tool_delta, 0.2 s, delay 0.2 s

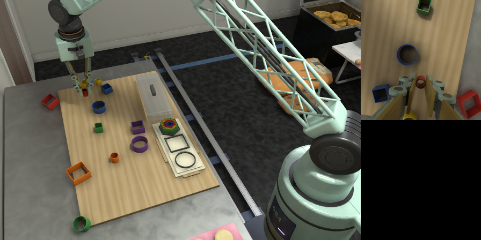R -375 826 1061, -1 100 1, -93 -1 -36, 19. Base. Camera 925, 1 68 73, 100 -1 0

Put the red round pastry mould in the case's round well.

R586447493501502500490 B500500500
